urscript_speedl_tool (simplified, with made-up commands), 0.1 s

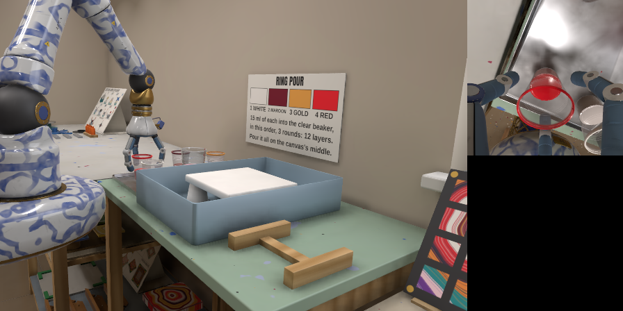R -272 238 1079, -1 100 0, 56 0 -83, 77, tips 0 -47 147, 40 23 147, -40 23 147. Base. Camera 290, 1 18 98, 100 -4 0

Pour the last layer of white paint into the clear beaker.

speedl(in_tool([-0.001, 0.004, -0.115, 0.00, 0.00, 0.00]), a=5)
rq_move(116)
set_thumb([0.000, 0.000, 0.000])
set_index([0.000, 0.000, 0.000])
set_middle([0.000, 0.000, 0.000])
set_base([0.000, 0.000, 0.00])
